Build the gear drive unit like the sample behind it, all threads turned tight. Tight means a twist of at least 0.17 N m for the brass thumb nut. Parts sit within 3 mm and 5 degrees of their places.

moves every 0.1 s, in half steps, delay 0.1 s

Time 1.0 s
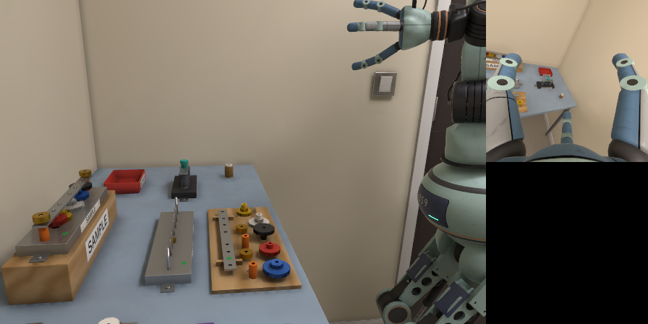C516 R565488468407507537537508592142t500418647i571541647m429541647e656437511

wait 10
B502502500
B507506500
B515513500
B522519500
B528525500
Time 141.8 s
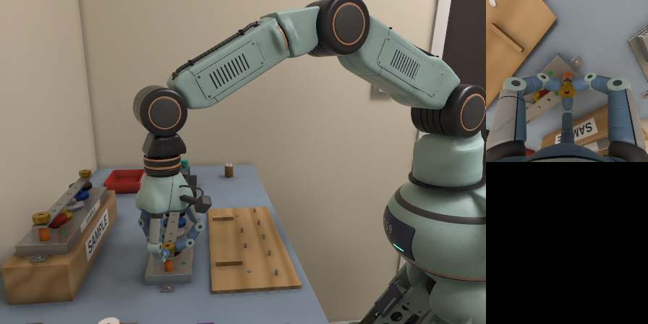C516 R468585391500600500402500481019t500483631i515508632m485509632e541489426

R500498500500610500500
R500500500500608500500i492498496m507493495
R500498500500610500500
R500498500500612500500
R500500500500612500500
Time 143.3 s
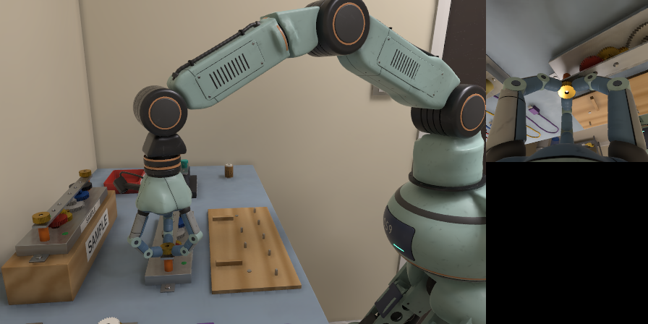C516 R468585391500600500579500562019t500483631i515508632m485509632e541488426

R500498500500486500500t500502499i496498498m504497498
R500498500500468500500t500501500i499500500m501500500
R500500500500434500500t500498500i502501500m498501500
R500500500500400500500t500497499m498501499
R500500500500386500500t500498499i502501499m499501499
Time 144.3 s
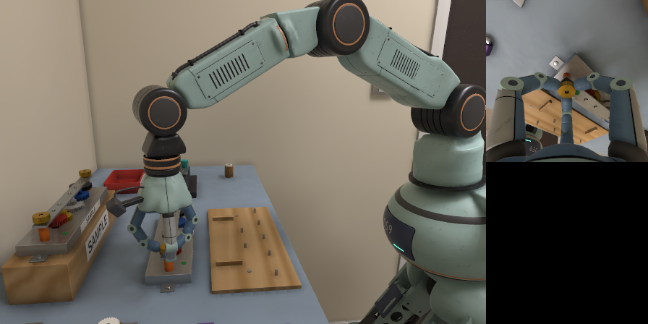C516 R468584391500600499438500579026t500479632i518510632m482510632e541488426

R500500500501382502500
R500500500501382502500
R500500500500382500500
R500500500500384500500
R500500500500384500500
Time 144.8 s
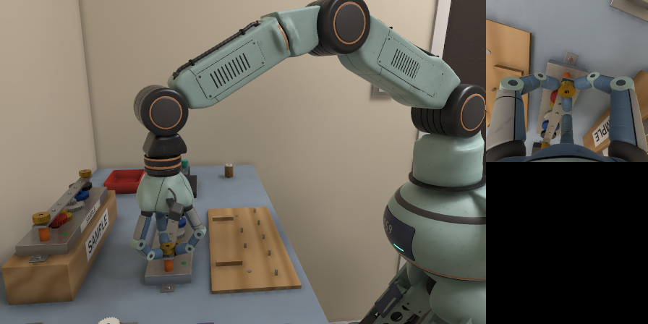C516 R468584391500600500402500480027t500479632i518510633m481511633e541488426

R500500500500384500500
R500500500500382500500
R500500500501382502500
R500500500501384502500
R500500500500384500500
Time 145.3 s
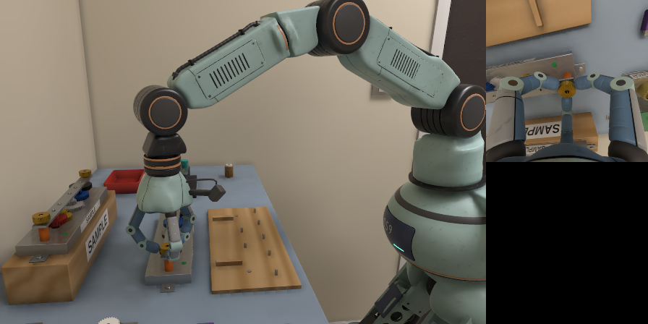C516 R468584391499600500462499407027t500479632i518510633m481511633e541488426

R500500500500382500500
R500500500500384500500
R502500499501384502500
R500500500501382502500
R500500500500382500500
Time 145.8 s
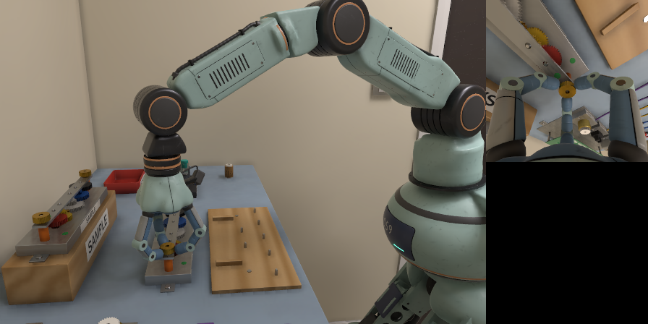C516 R468584391500600500573500432027t500479632i518510633m481511633e541488426

R500500500500384500500
R500500500500384500500
R500500500501390502500
R500500500500432500500
R500500500500476500500
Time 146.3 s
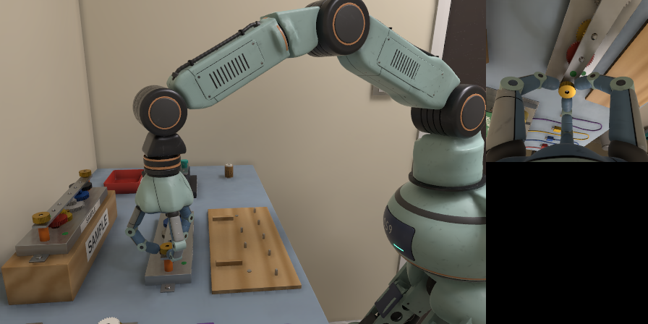C516 R468584391500600500598500519027t500479632i518510633m481511633e541488426

hold
hold
R500500500500504500500t500505500i495498500m504498500
R500500500500514500500
R500500500500550500500t500505500i495497500m504498500
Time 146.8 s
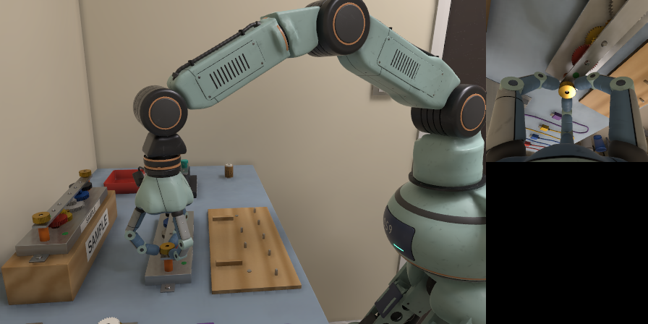C516 R468585391500600500599500517021t500482632i516509633m483510633e541489426

R500500500500590500500t500500499i498499499m501499499
R500500500500608500500t500502498i495497496m505497496
R500500500500610500500t500505496i491495493m508495494
R500500500500612500500t500506496i490495493m509494494
R500498500500610500500
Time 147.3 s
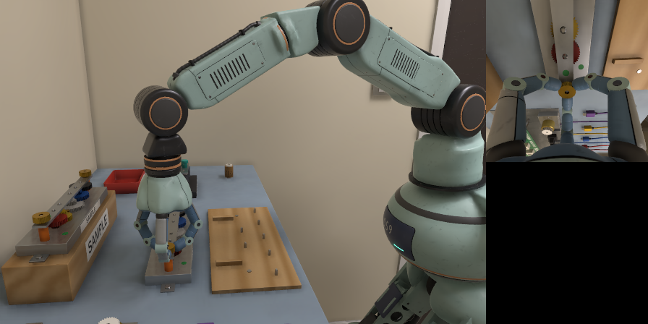C516 R468585391500600500572500430019t500483632i515508632m485509632e541488426

R500498500500612500500t500505497
R500498500499612498500
R500498500499610498500
R500498500500610500500
R500498500500610500500
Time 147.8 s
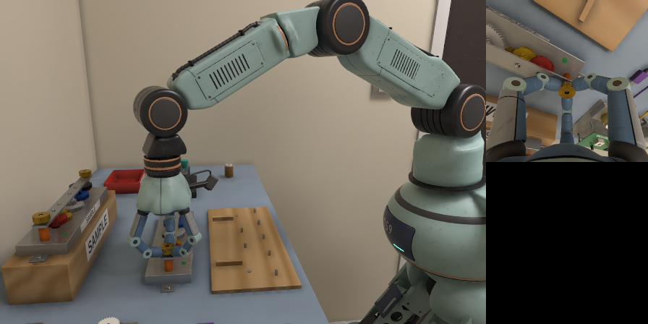C516 R468585391500600500486500401019t500482632i515508632m485509632e541488426

R500498500500610500500
R498498501500610500500
R500498500500610500500
R500498500500612500500
R500498500500612500500
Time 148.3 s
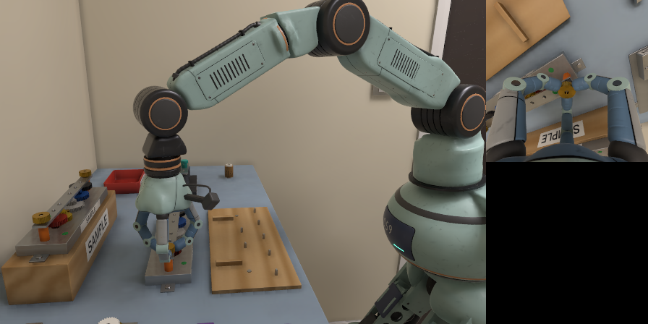C516 R468585391500600500408500461019t500482632i515508632m485509632e541489426

R500498500500612500500
R500498500498612501500
R500498500498610501500
R500498500499610498500
R500498500499610498500
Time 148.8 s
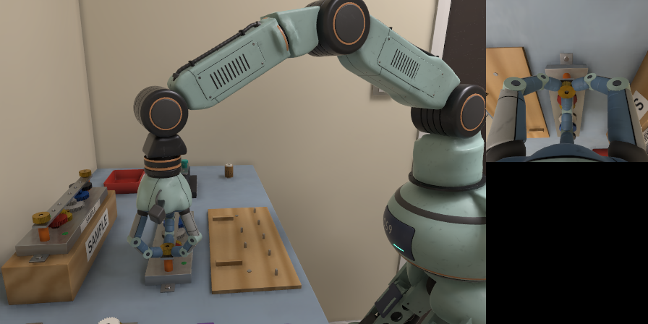C516 R468585391500600500426500567019t500482632i515508632m485509632e540489426

R500498500500612500500
R500498500500608500500
R500498500500610500500
R500498500500612500500
R500498500500612500500
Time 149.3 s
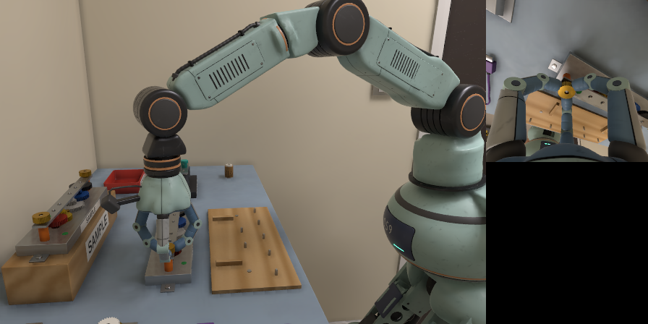C516 R468585391500600500521500598019t500482632i515508632m485509632e541489426

R500498500500610500500
R500498500500602500500
R500498500500564500500
R500498500500524500500
Rt500504498i493497496m506496496
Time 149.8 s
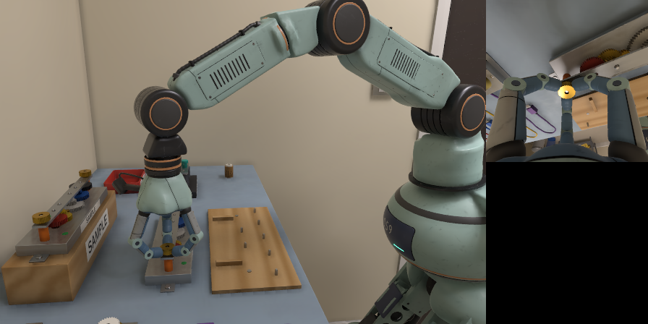C516 R468585391500600500579501562019t500482632i515508632m485509632e541488426

Rt500503498i494498497m505496497
hold
Ri494497496
hold
hold
R502498499
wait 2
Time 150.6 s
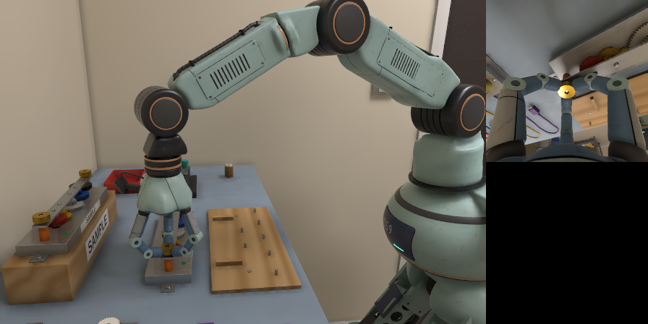C516 R468585391500600500578501562019t500482632i515508632m484508632e541488426

R500498500500488500500t500503498i496498497m504498497
R500498500500468500500t500501499i498499499m501499499
R500498500500434500500t500499500i501500500m499501500
R500498500500402500500t500497500i503501500m498502500
R500498500500386500500t500497500
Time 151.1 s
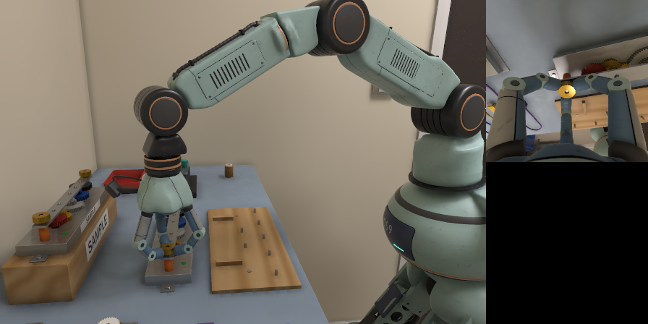C516 R468584391500600499532501595024t500480632i517510633m482509633e541488426

R502500499500382500500
R500502500500382500500i501501500
R500502500501384502500
R500500500501384502500
R500498500500382500500
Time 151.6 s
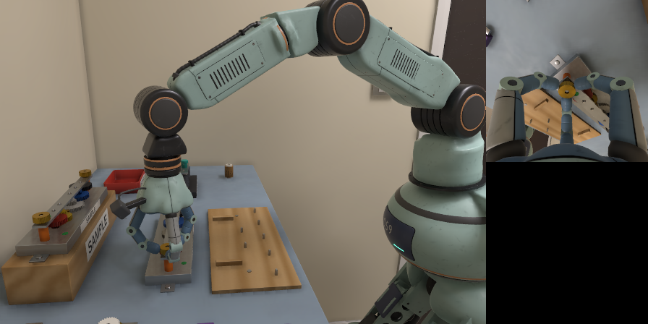C516 R468585391500600500439500579026t500478632i518511633m482510633e541488426

R500500500500382500500t500500501
R500500500500382500500
R500500500500384500500m500501500
R500500500500382500500
R500500500500382500500
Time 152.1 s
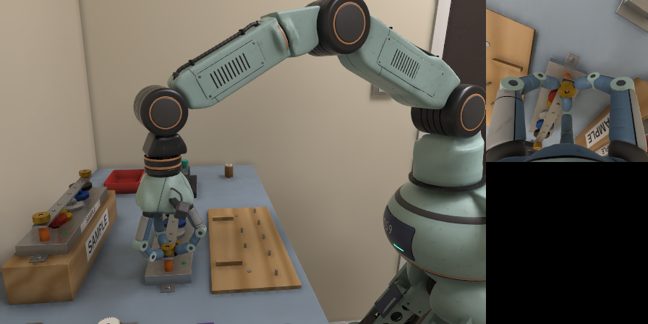C516 R468584391500600500405500470027t500478633i518511633m482511633e541488426

R500500500500382500500
R500500500500384500500
R500500500501382502500
R500500500501384502500
R500500500500384500500
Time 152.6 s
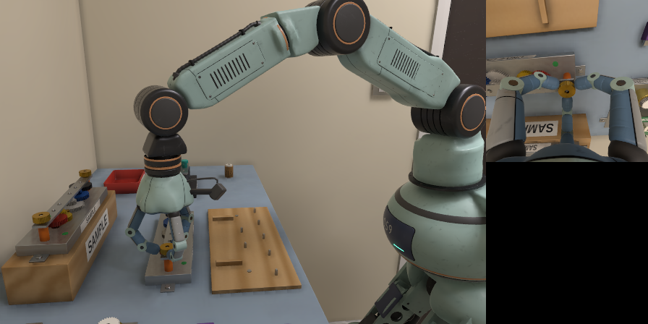C516 R468584391500600500472500404027t500478633i518511633m482511633e541488426

R500500500500384500500
R500500500500384500500
R500500500501382502500
R500500500501382502500
R500500500500382500500
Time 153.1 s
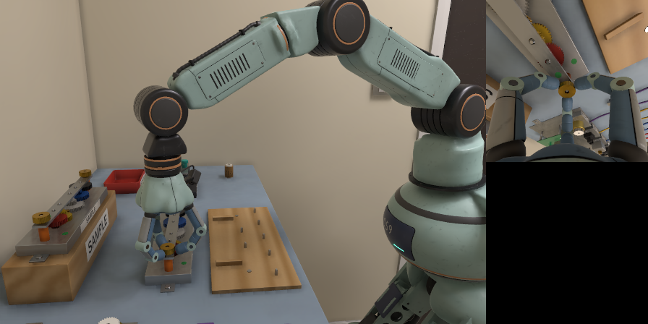C516 R468584391500600500580500440027t500478633i518511633m482511633e541488426

R500500500500382500500
R500500500500384500500
R500500500500392500500
R500500500500432500500
hold
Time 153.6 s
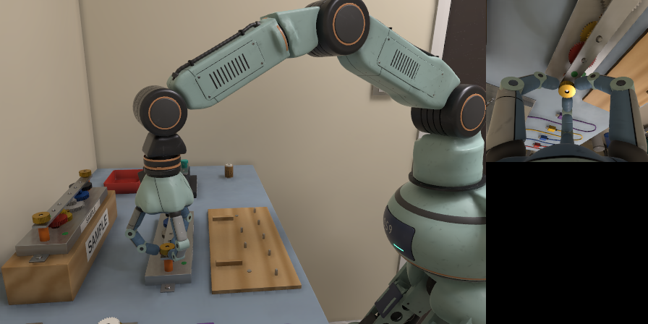C516 R468585391500600500598500519027t500478633i518511633m482511633e540489426

hold
hold
R500500500500504500500t500505500i496497500m504497500
R500500500500514500500
R500500500500550500500t500505500i495497500m504497500
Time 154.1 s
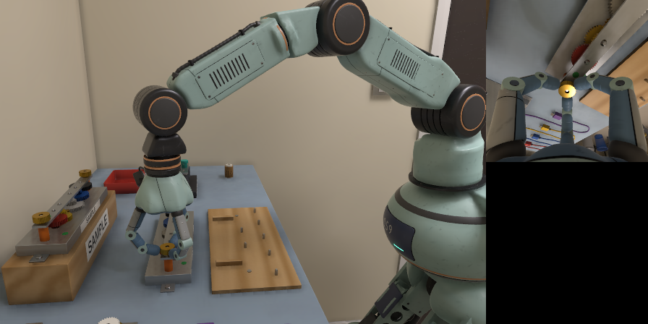C516 R468584391500600500599500511021t500482633i516509634m484509633e541489426

R500500500500588500500t500501499i498499499m502499499
R500500500500606500500t500503497i494497496m505497496
R500502500500612500500t500506495i491496493m508495493
R500500500500610500500i490495493m508494494
R500500500500612500500
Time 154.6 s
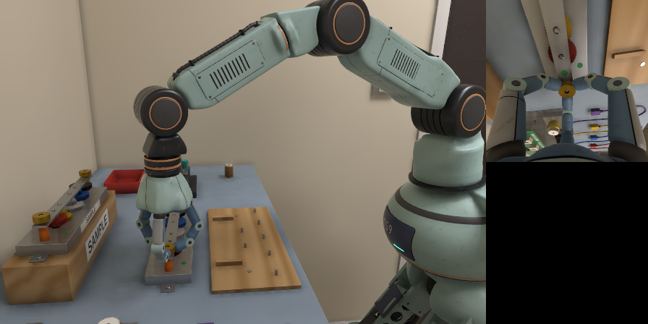C516 R468585391500600500564500423019t500482632i515508632m485509632e541488426

R500498500500612500500i491496495
R500498500500612500500
R500498500499612498500
R500498500499610498500
R500498500500608500500
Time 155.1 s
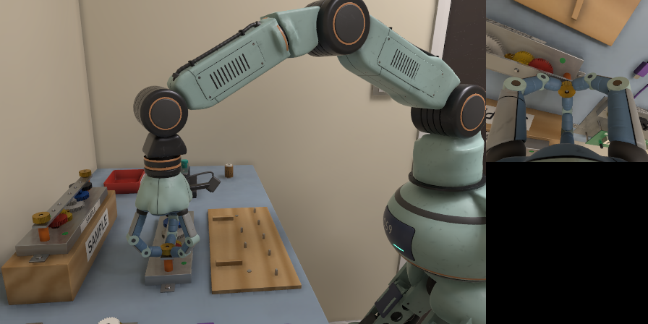C516 R468585391500600500477500403019t500482632i515508632m485509632e541489426

R500498500500612500500
R500498500500612500500
R500498500500612500500
R500498500500610500500
R500498500500610500500
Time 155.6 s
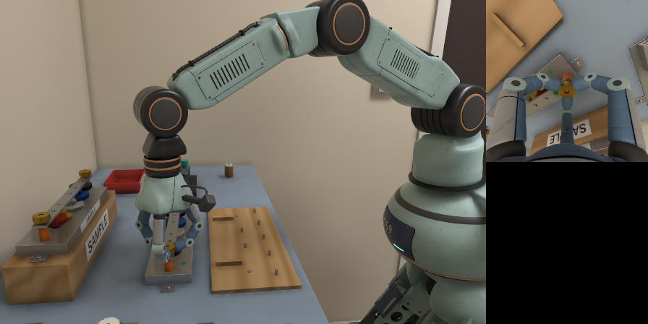C516 R468585391500600500404500471019t500482632i515508632m485509632e541489426

R500498500500610500500
R502498499500610500500
R500498500498610501500
R500498500498610501500
R500498500499612498500
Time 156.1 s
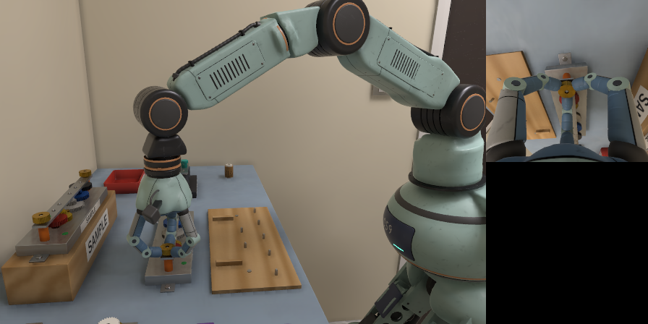C516 R468585391500600500434500575019t500482632i515508632m485509632e541488426

R500498500499612498500
R500498500500610500500i491497494m507494495
R502498499500610500500
R502498499500610500500
R500498500500610500500
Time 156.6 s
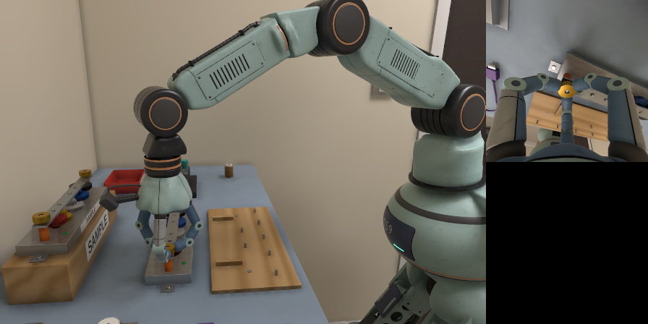C516 R468585391500600499521501598019t500482632i515508632m485509632e541488426

R500498500500610500500
R500498500500604500500
R500498500500564500500
hold
hold
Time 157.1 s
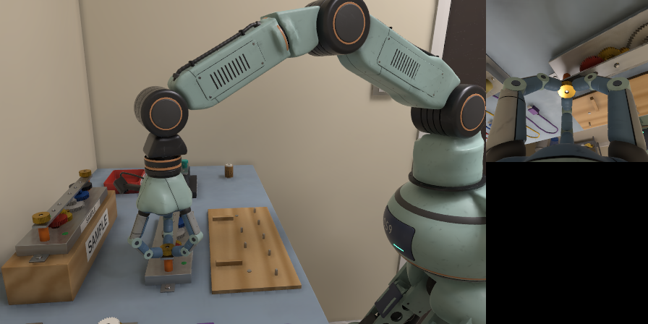C516 R468585391500600499579501562019t500482632i515508632m485509632e541488426

R500498500500500500500
R500498500500498500500t500504498i493497496m506496496
R500498500500488500500t500501499i498499499m502498499
R500498500500470500500t500499500i501500500m499500500
R500498500500432500500t500497500i502501500m498501500
R500500500500398500500
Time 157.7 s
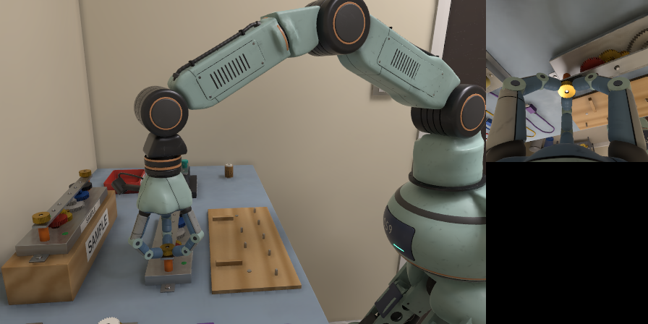C516 R468585391500600499559501581023t500480632i517509633m483509633e541488426

R500500500500386500500
R500502500500382500500
R500500500500382500500
R500500500501382502500i501501500m499501500
R500500500501382502500
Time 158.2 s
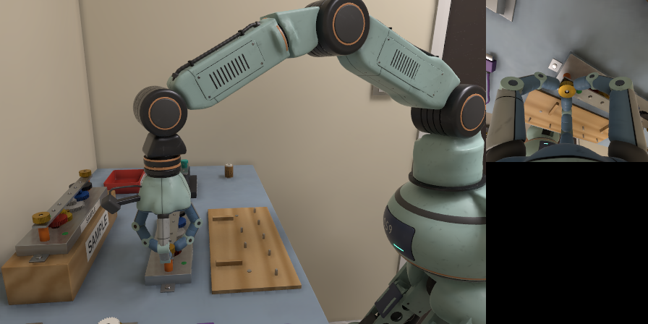C516 R468585391500600500466500594025t500479632i517510633m482510632e541488426

R500500500500382500500
R500500500500382500500
R500500500500382500500
R500500500500380500500
R500500500500382500500
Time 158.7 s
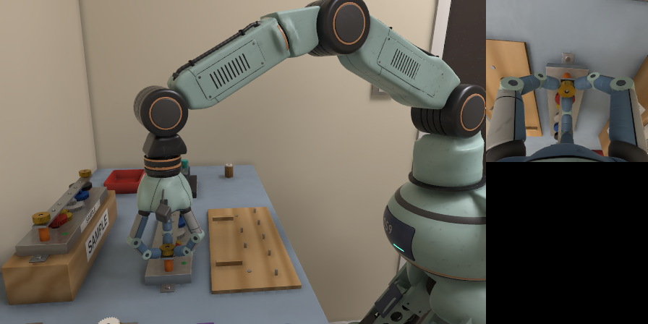C516 R468585391500600500400500500026t500479632i518511633m482510632e541488426

R500500500500382500500
R500500500500380500500
R500500500501382502500
R500500500501382502500
R500500500500380500500
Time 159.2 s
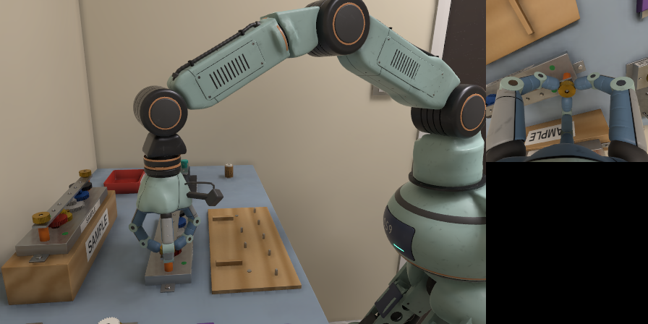C516 R468585391500600500445500416026t500479632i518511633m482510632e541488426

R500500500500382500500
R500500500500382500500
R502500499501380502500
R500500500501382502500
R500500500500382500500
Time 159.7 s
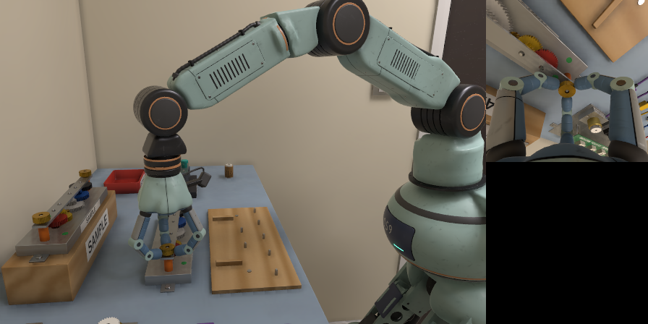C516 R468585391500600500551500414026t500479632i518511633m482510632e541488426

R500500500500382500500
R500500500500390500500
R500500500500430500500
hold
hold
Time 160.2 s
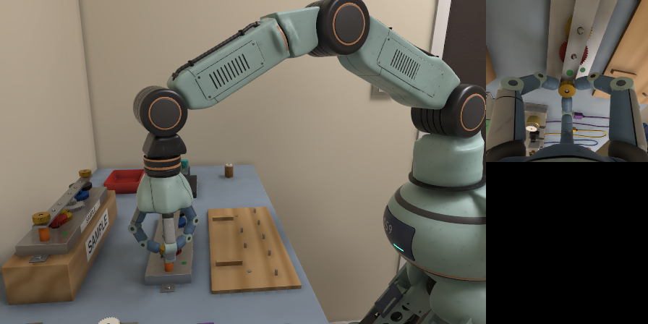C516 R468585391500600500599500483026t500479632i518511633m482510632e540489426

hold
R500500500500504500500t500505500i496497500m504498500
R500500500500514500500
R500500500500550500500t500505500i496497500m504498500
R500500500500590500500t500500499i498499498m501499499
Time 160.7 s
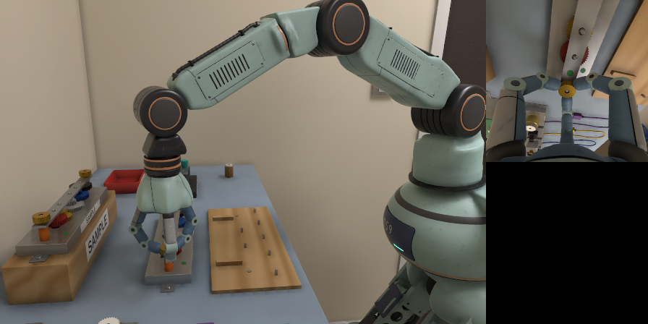C516 R468585391500600500597500474021t500482633i516509633m484510633e541488426

R500500500500610500500t500502498i494498496m504497497
R500500500500612500500t500505496i491496494m508495494
R500500500500610500500t500507496i490495494m508494494
R500500500500614500500
R500498500500614500500t500506497
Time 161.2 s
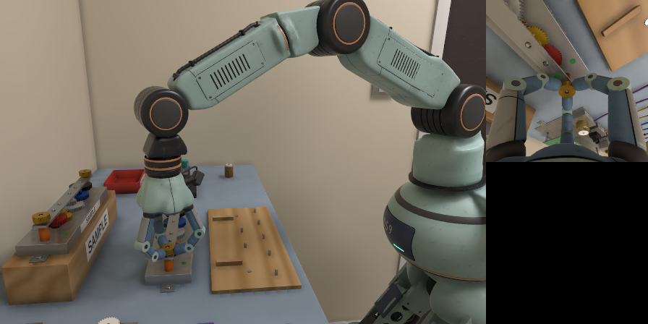C516 R468585391499600500519500402019t500482632i515508632m485509632e541488426

R500498500499612498500
R500498500499614498500
R500498500500612500500
R500498500500612500500
R500498500500612500500
